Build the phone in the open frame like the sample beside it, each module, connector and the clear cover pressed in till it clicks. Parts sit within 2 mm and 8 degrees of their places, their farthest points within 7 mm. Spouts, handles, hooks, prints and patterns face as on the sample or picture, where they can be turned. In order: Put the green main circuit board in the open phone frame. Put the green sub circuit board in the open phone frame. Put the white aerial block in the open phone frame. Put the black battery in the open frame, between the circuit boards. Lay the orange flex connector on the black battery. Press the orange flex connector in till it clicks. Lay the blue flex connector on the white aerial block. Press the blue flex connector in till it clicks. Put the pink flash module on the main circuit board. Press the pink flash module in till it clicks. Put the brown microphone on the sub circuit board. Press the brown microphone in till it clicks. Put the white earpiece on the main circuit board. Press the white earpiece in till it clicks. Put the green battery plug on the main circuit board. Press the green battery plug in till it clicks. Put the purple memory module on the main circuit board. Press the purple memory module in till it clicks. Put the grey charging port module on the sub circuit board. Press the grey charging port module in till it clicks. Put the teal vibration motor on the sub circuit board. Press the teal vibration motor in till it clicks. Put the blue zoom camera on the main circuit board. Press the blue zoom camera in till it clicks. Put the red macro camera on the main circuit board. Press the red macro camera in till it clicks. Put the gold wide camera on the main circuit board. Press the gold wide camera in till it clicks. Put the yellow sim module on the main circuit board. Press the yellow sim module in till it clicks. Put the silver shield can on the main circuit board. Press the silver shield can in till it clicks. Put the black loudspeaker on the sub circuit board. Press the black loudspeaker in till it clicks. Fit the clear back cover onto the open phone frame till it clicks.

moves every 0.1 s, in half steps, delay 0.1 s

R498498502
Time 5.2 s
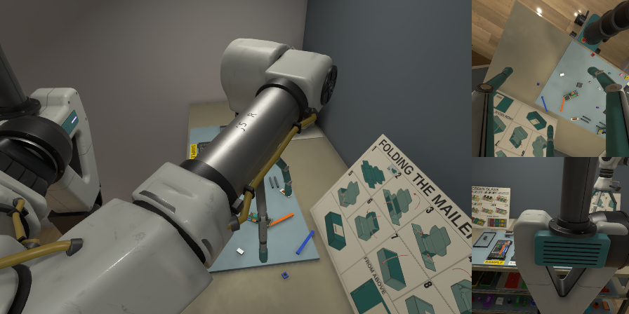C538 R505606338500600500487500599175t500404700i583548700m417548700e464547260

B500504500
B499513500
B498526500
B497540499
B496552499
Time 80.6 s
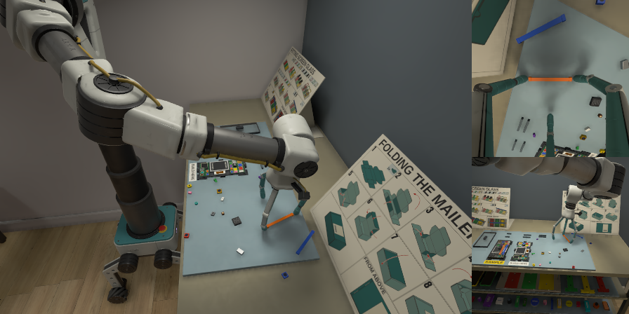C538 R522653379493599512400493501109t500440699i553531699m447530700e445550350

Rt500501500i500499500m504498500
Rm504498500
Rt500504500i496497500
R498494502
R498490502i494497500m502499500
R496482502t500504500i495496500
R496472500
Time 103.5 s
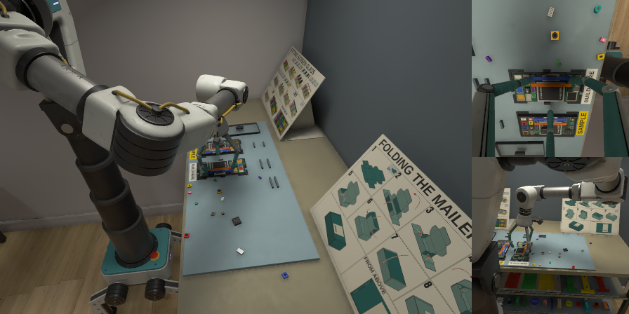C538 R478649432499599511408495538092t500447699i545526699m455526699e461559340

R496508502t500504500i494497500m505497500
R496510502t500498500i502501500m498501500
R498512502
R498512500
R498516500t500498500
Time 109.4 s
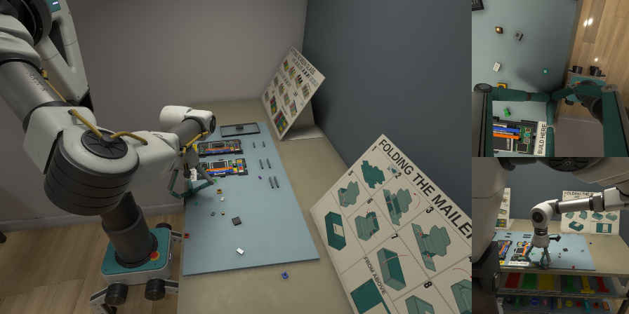C538 R456661403500600500403500524005t500492667i509504667m491505667e448558320

R536478525500490500500
R557486542500484500500e535492538
R580492556498478500500
R597496569498472500500
R610498578500468500500
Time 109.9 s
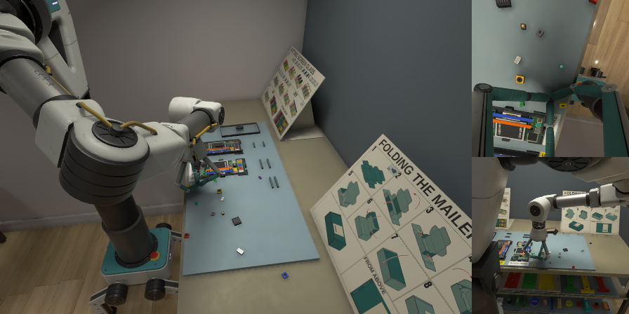C538 R464657407500600500402500517005t500492667i509504667m491505667e452557324

R614498582500466500500
R610498578500466498500
R601496571500470498500
R582498558502476498500
R559500544502482498500
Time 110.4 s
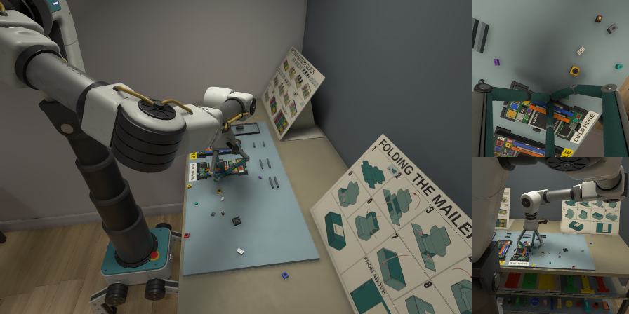C538 R485657422500600499400500496005t500492667i509504667m491505667e462557341

R536502527
R517502515500494498500
hold
hold
hold
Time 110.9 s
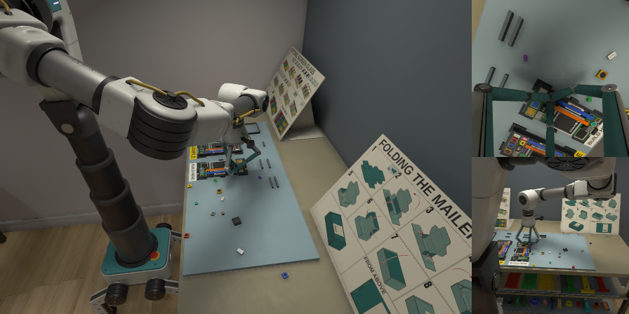C538 R493658428500600500401500488005t500492667i509504667m491505667e465558348

R498498502
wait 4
R498504500500506500500
R500510500500510500500
R500514500500512500500
R500512500
R498510500
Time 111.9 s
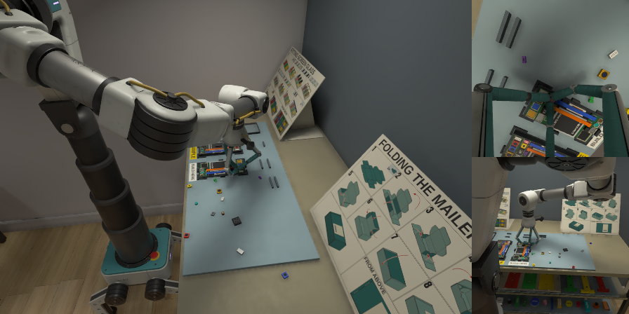C538 R494659427500600500400500492005t500492667i509504667m491505667e465558348

hold
R496504500500500500500t500499500i498501499m501500499
Rt500496501i501502500m499501500
Rt500495501i503503500m498502500
R498498502t500496501m498502500
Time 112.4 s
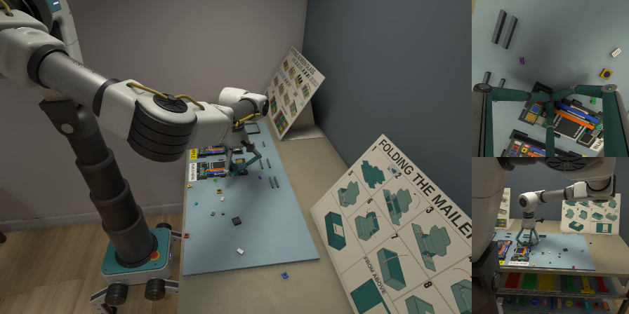C538 R494661427500600500400500493007t500491667i509504667m491505667e465559348

hold
hold
Rt500499500
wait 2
R498490500
R496482500t500503500i497499500m502499500
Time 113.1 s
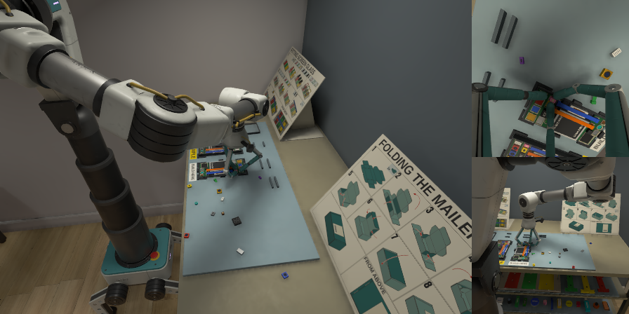C538 R494661427500600500400500493014t500487668i512506668m489507667e465559348

R494480500t500505500i496498500m504498500
R488486501t500505500i496498500
R490494503t500505500i496497500m504497500
R492500503t500505500i496497500m504497500
R496504502t500505500i496497500m504497500
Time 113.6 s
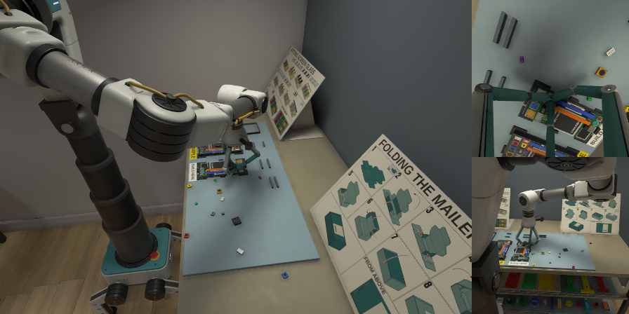C538 R493658427500600500400500493002t500493668i507504668m493504667e465558347

R496508502t500501500i499500500m501500500
R498512502t500503498i496498498m504498498
R496514502t500504497
R496518502t500506497i493496496m507496496
R496522500t500511493i487492491m513492491
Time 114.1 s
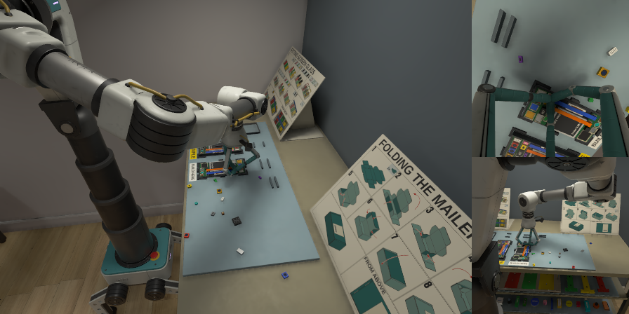C538 R493660427500600500400500493000t500496667i505503667m495504667e464559348

R496528500t500515490i481489487m519489487
R494530500
hold
Rm517489490
Ri482489490
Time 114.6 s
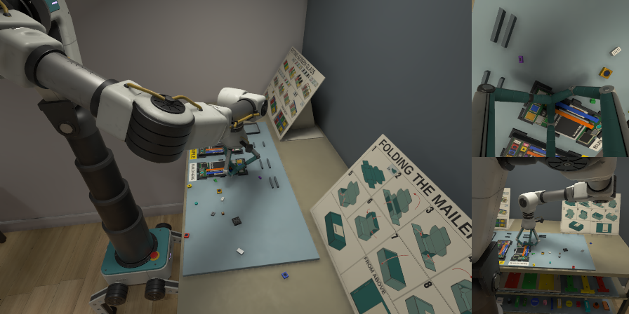C538 R493661428501600501400501493000t500497664i505503664m496504665e464560348

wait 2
R492506499e500498496
R492486499498498500500e503486492
R491476491498490500500
R488470479498478500500
R487470461500456500500t500508495i488493493m511493493
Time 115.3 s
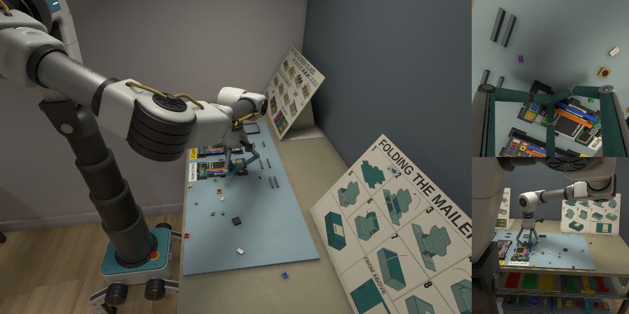C538 R493660427500600500400500492000t500497665i504503666m496503666e465559348

R486480443500436500500t500496499i500500498m500500498
R483492425500418500500t500488502i508505501m491504501
R480496413500404500500t500489502i509505501m491505501
R477498407500396500500
R477496405500392500500m497502501
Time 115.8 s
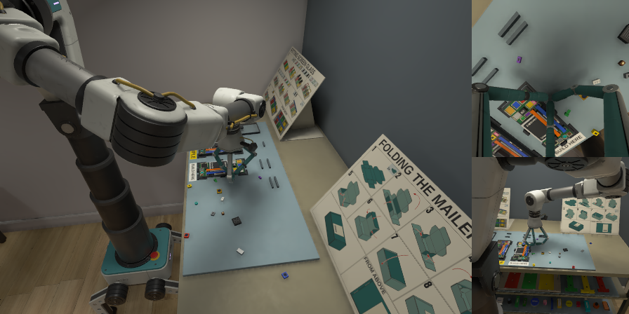C538 R490657416500600500412500453012t500487667i510506666m489506666e462554337

R477498403498392500500i501501501
R477498405498390500500
R477498403498390500500e459464429
R479498407500392500500e457462431
R480498413500400502500
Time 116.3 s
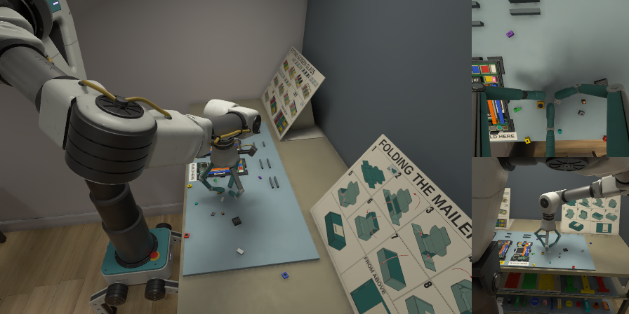C538 R486656397501600500465500406018t500485667i513508668m487508667e455548323

R481500425500414502500
R486506443500434500500
R489514461498454500500
R492512478498472500500
R495508490
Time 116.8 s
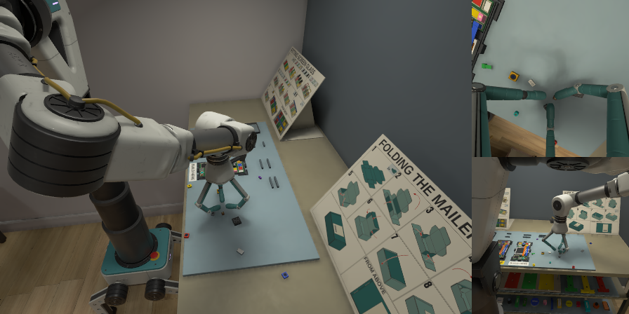C538 R483657383500600500519500402018t500485667i513508668m487508667e448543313

hold
hold
hold
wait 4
R498506502500492500500
R496514502500484500500
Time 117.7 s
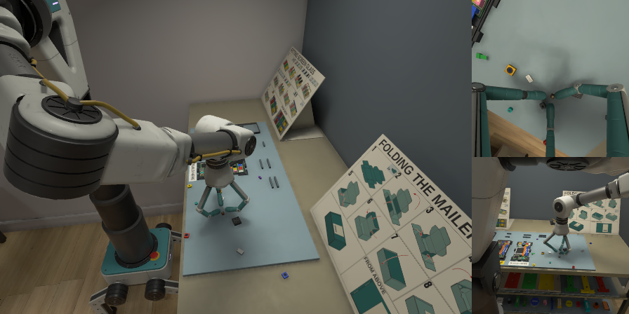C538 R483659382500600500525500403018t500485667i513508668m487508667e448543313

R496518502500484500500
R496516502
R498510502
Rt500502500i498498500m502499500
Rt500505500i496497500m504497500
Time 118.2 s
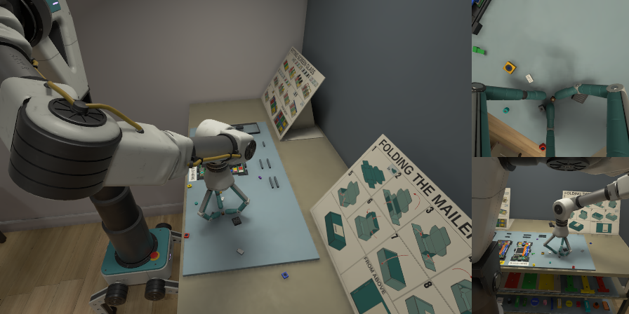C538 R483662382500600500532500405018t500485667i513508668m487508667e448544314

Ri496497500
Rt500505500i496498500m504498500
Rt500502499i497499499m502499499
Rm502499499
Ri498499498
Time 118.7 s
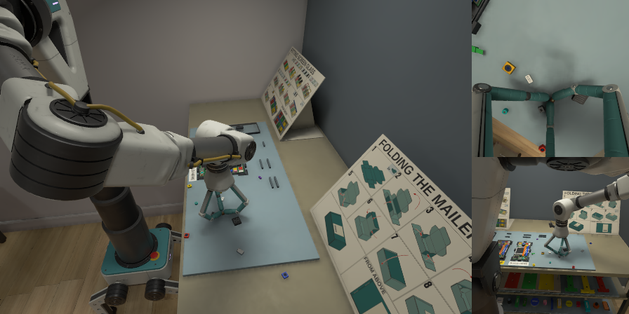C538 R483662382500600500532500405007t500491667i509505668m490505668e448544314

R498494502
R498488502
R498478502
R496470504500498500500
R491468513500490500500
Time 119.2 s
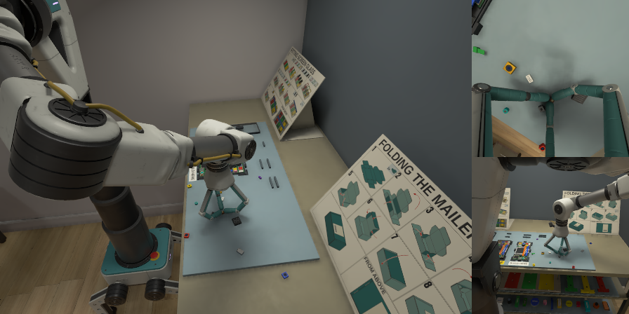C538 R483661382500600500532500405007t500491666i509504667m490505667e448544313

R486472525500478500500
R475482544500460500500
R467490565500440500500
R456496585500422500500
R449496600500410500500e546508557
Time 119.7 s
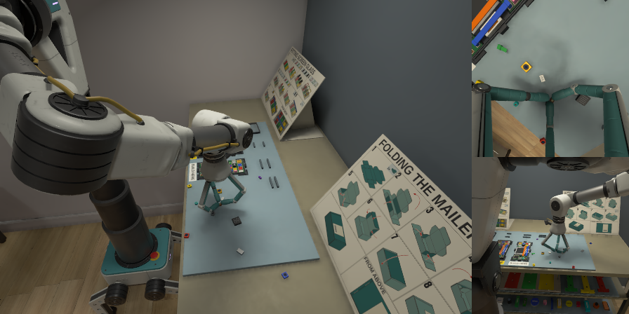C538 R480657387500600500548500412007t500491666i509504667m490505667e450543315

R444496606500404500500e553504568
R442498608500400500500
R442498610500398500500
R442498608500400500500
R447498600500408500500
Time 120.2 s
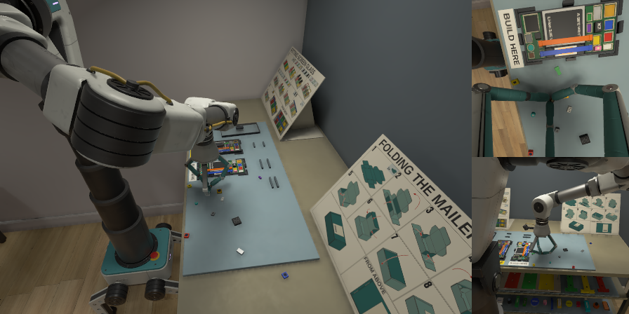C538 R470657407500600500590500457007t500491666i509504667m490505667e460544328

R454498586500420500500
R465502565500438500500
R475504546500458500500
R484504527500476500500
hold
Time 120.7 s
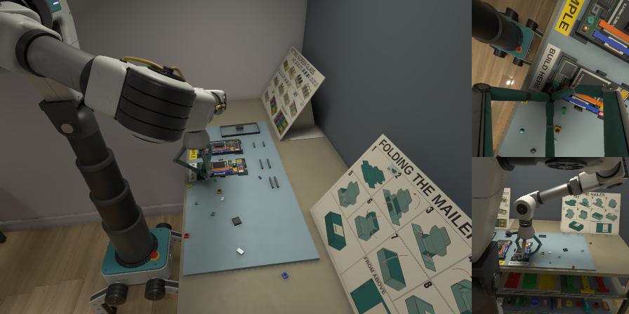C538 R463657422500600500600500507007t500491666i509504667m490505667e467546343

hold
hold
hold
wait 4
R496504502
R494510500500498500500
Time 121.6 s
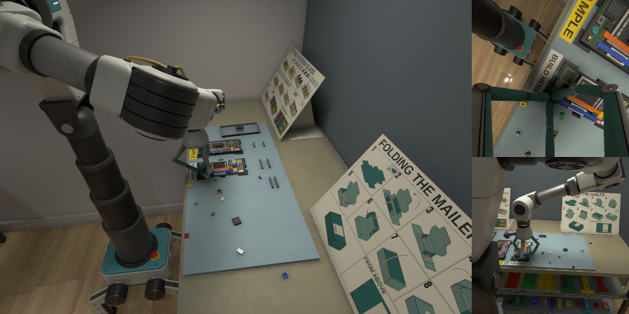C538 R462657424500600500599500512007t500491666i509504667m490505667e468546344

R494514500
R494514500
R496510502
R496506502
Rt500499500i499500499m501500499
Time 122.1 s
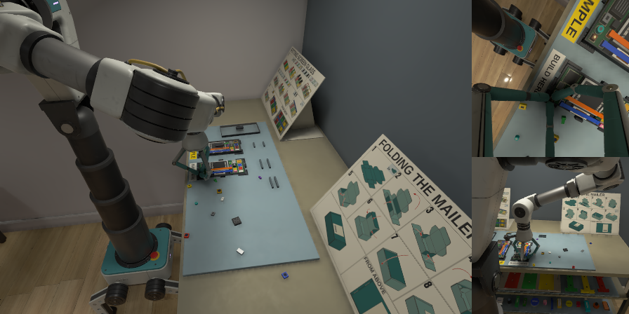C538 R461660424500600500599500513007t500491666i509504667m490505667e468548345

Rt500497501i501502500m499501500
Rt500495501i503502500m498502500
R498500502i503502501
hold
hold
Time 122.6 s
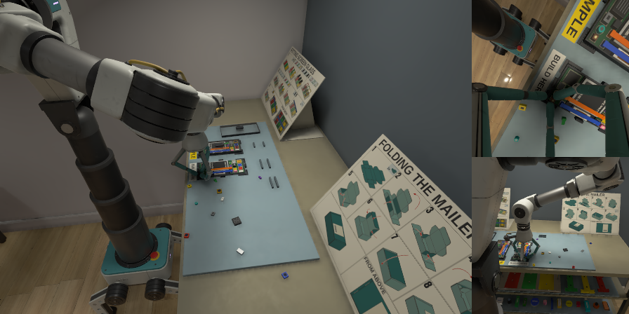C538 R461660424500600500599500513014t500486667i512506667m489506667e467548345

R498498502
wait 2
R498488502
R498482502t500503500i497499500m502499500
R504480502t500505500i495498500m504498500
R508486501m504498500
R508494501t500505500i496497500m504498500
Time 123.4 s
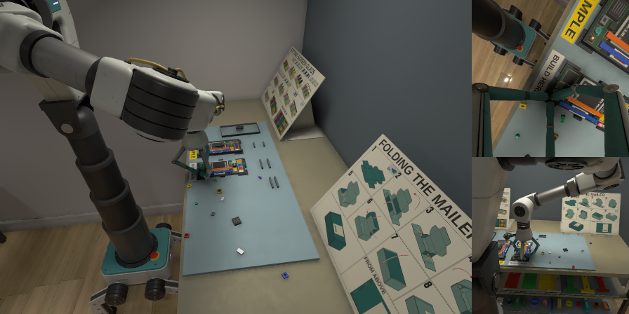C538 R461659424500600500599500513008t500490667i509505668m491505667e468547345

R504500502t500505500i496497500m504498500
R500506502t500505500i496497500m504498500
R498508502t500504500i496498500m504498500
R498512502t500503498i496498497m503498498
R498514502t500503498m504498498
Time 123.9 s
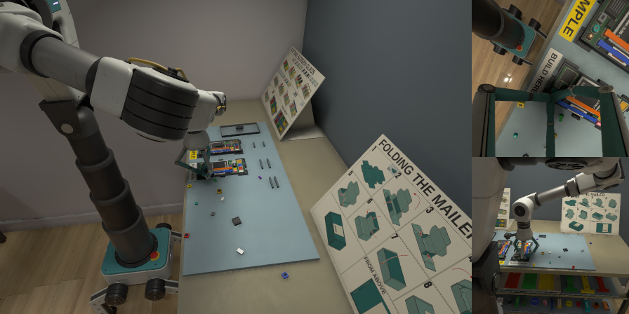C538 R462659424500600500599500513000t500495668i505503669m495503668e468547345

R498518502t500506496i493496495m507496496
R498522502t500511493i486492491m513492492
R500526500t500516490i481489487m518489488
R500528500
R500528500
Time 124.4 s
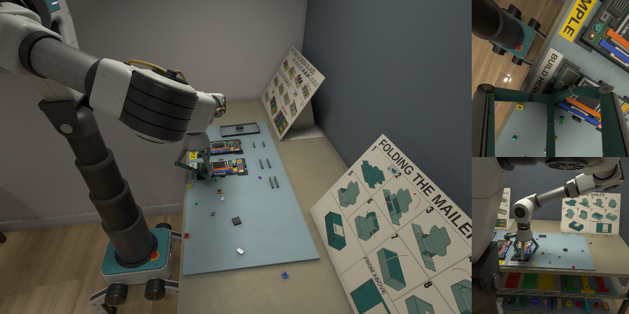C538 R462660424500600500599500513000t500496665i505503665m496503665e468548345

hold
hold
R500506500
R500486500498502500500
R504476496498510500500
R507472489498522500500t500514492i482489489
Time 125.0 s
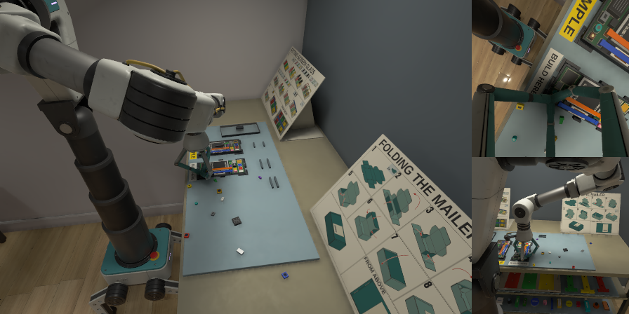C538 R462660424500600500599499513000t500496665i504503666m496503665e467548345

R513474481500542500500t500508494i488493492m511493492
R518484471500560500500t500497499i500500498m500500498e485492461
R525492462500578500500t500489502i508505501m492505501e479498453
R531496456500592500500t500489502i509505501m491505502e474502450
R533496452500600500500m492504502e470504446
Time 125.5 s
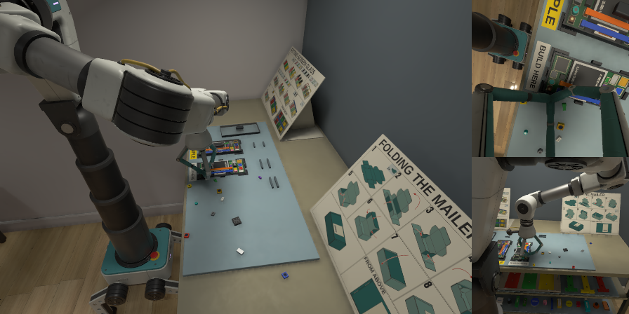C538 R465657420500600500599500485002t500492666i506503666m494504665e466546340

R535498451500604500500e470504446
R534498449500604500500
R537498451500604500500
R537498451500604500500
R535498451500604500500
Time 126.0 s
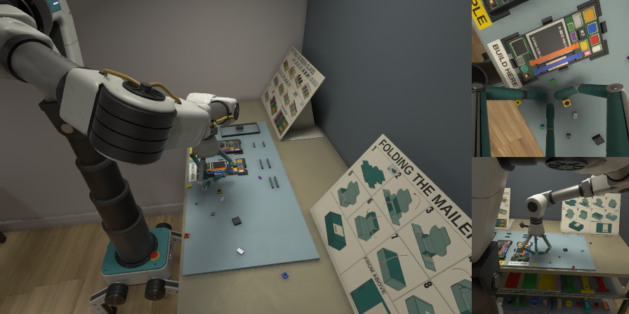C538 R472657410500600500568500426018t500484668i513507667m486508667e460547331

R534498449500604500500
R535498451500602498500
R531498456500594498500
R527500462500582498500
R520506470500562500500
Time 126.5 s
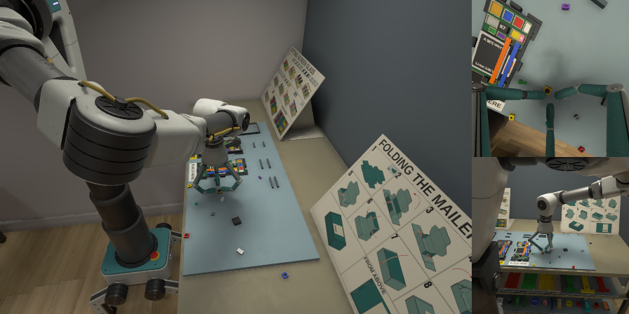C538 R479657401500600500506500400018t500484668i513507667m486508667e455549323

R513512479500544500500
R505512490500526500500
hold
hold
hold
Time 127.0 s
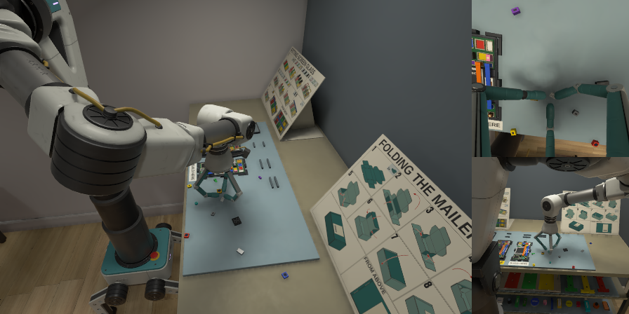C538 R483659396500600501476501403018t500484668i513507667m486508667e452550321

hold
R498498502
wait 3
R498506502e504498506
R498514502498498500500
R498518502
R498516502
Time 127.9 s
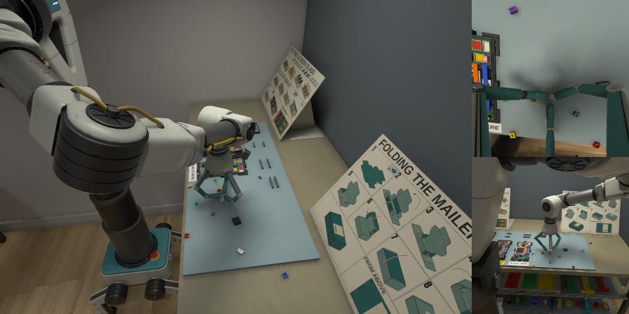C538 R483660396500600500475500403018t500484668i513507667m486508667e453550321

R498510502
Rt500503500i498499500m502499500
Rt500505500i496498500m504498500
Rt500505500m504498500
Rt500504500i496498500m504498500
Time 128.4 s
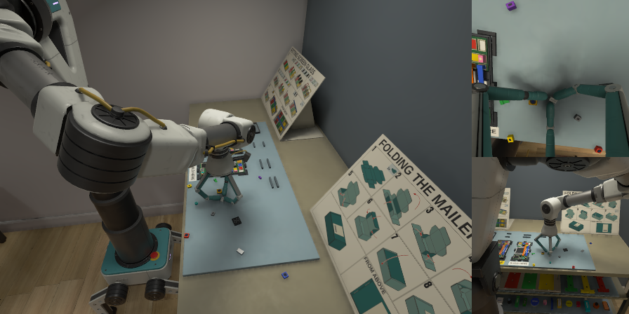C538 R483662397500600500476500403012t500488668i511506667m489506667e454551322

Rt500502499i499499499m502499499
Rt500502499i498499499m502499499
Rt500502499i497499499m503499499
R498494502
R498490502
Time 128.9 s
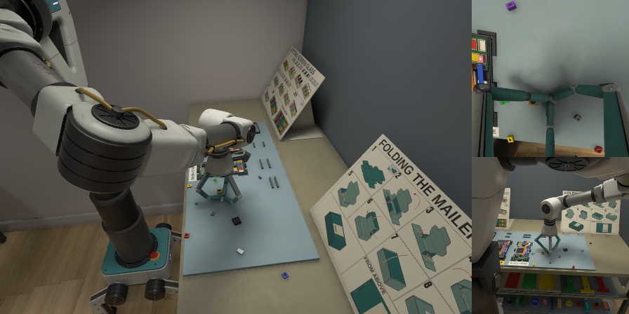C538 R483662397500600500476500403006t500492667i509505667m490505667e454551322

R498480502
R498472502500502500500
R503470512500510500500
R510474523500524500500
R517482543500544500500
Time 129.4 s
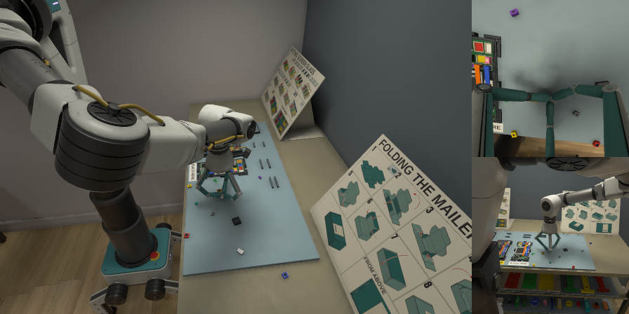C538 R483658397500600500474500404006t500493666i509505667m490505668e453549322

R529490562500564500500
R536494582500584500500
R543498593500598500500
R545498601500608498500
R545498601500610498500
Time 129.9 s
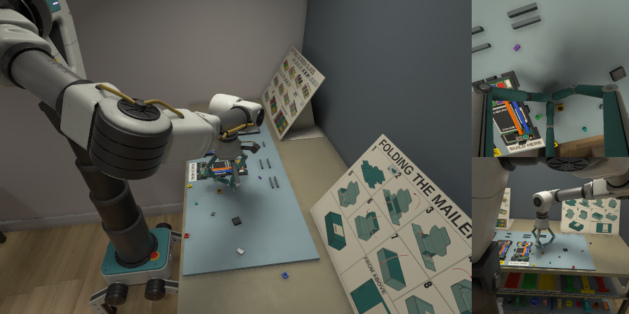C538 R490657410500600500432500427006t500493666i509505667m490505668e459553331

R543498595500602498500
R538496583500588500500
R529500564500568500500
R517502545500548498500
R508504525500528498500
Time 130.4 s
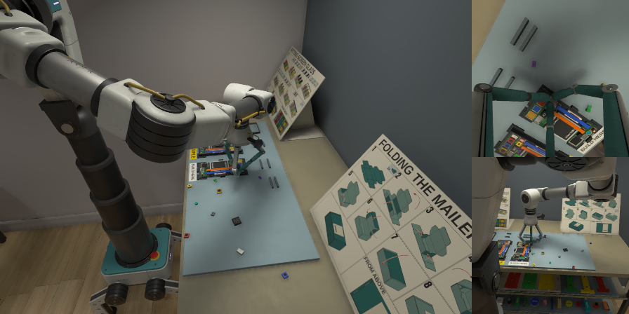C538 R498657426499600500402499479006t500493666i509505667m490505668e464558347

hold
hold
hold
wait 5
R500502502
R502508504
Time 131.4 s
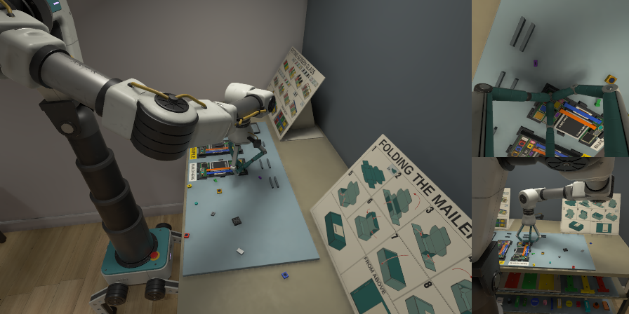C538 R498658428500600500401500487006t500493666i509505667m490505668e465560350

R500512504
R500514504
R498510502
R498506502
Rt500498500i499500499m501500499
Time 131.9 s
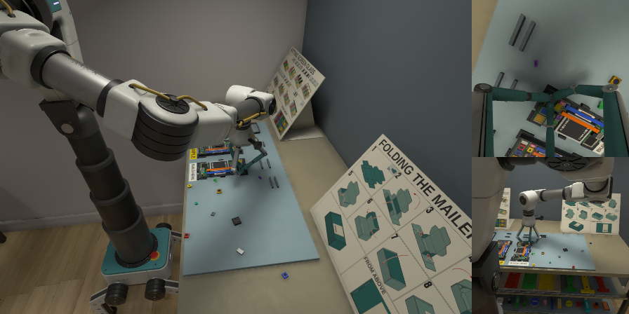C538 R499660429500600500401500487006t500493666i509505667m490505668e465561351

R498500502t500496501i501501500m499501500
Rt500494501i503502500m498502500
Ri503503500m497502500
Ri502502500m498501500
hold
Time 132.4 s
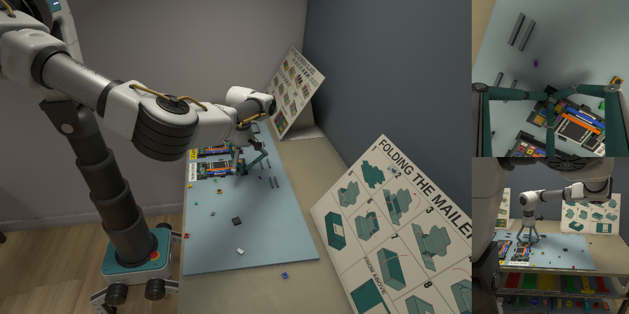C538 R499661429500600500401500487013t500487667i512506667m489506668e465561351

hold
R498488502
R496482502t500503500i498499500m503499500e504488496
R492480501t500505500i496497500m504498500e503486492
R488486499t500505500m504498500
R488494499t500505500i496498500m504497500
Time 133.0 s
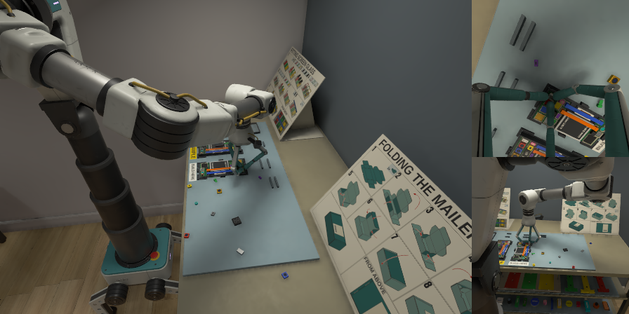C538 R499658429500600500401500487008t500490667i510505667m491505667e465560351

R490500501t500505500i496498500m504497500
R494506500t500505500i496498500m504498500
R496508502t500504500i496498500m504498500
R498512502t500502499i498499499m502499499
R498514502t500503498i496498498m504497498
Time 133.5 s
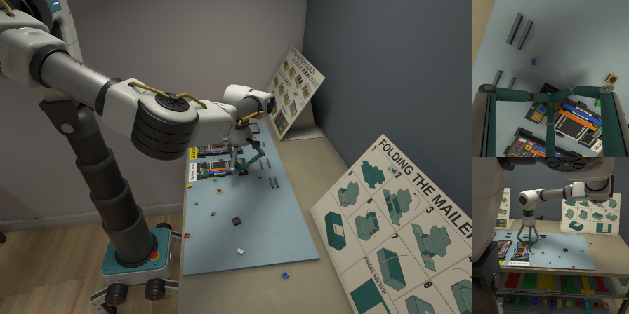C538 R498659429500600500401500487000t500495668i506504668m495504669e465560350

R496520502t500503498m504497497
R496522500t500508496i490494494m510494494
R496526502t500513492i484490489m516490489
R496530500t500515490i481488487m519488487
Rm519489488
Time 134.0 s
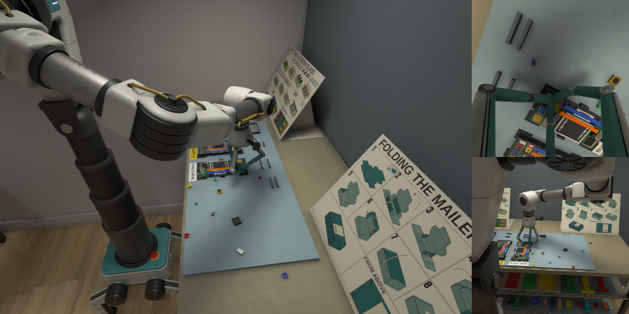C538 R498660429501600500401501487000t500497665i504504665m495503665e465560350

R494526500i483489490
Rt500513493
hold
hold
R492504501
R492486501
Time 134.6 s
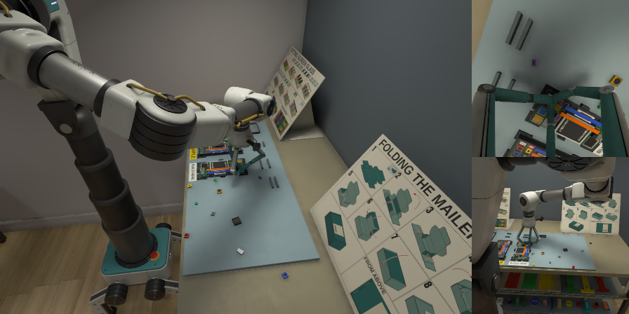C538 R498661429501600501401501487000t500498664i504504665m495503664e465561351

R490478499500490502500
R486474497502478502500m518490489
R479476493504460502500t500508495i489493493m512493493
R471484490506442502500t500496499i501500498m500500498
R463492487510422501500t500488502i509505501m491505501
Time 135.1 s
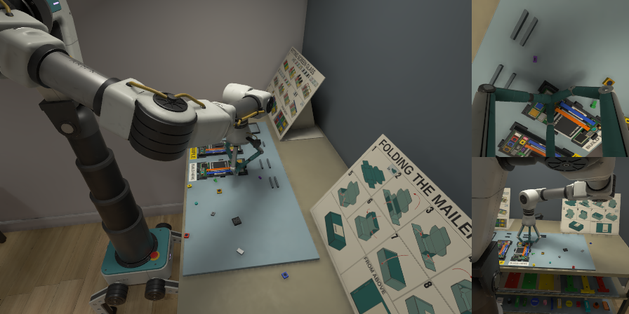C538 R496657428499600501403500475000t500496666i504503666m496503666e465559349

R459496485512410501500t500488502i510505501m490506501
R457496483514402501500m492505502
R455498483514398499500
R455498481516398499500
R455498483516398497500
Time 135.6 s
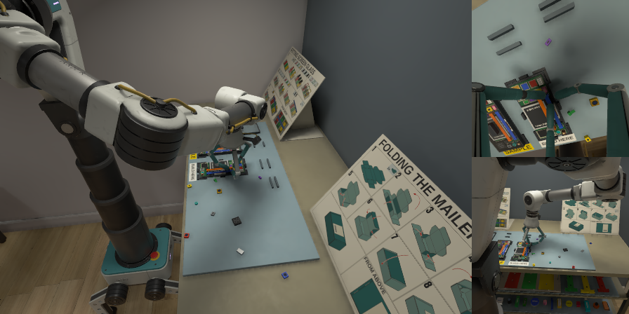C538 R488657425496600508435504424019t500484667i514508667m486508667e462557341

R455498483518398495500
R455498483518398493500
R455500483519398491500e479488455
R455500483519400491500
R459498485519408489500
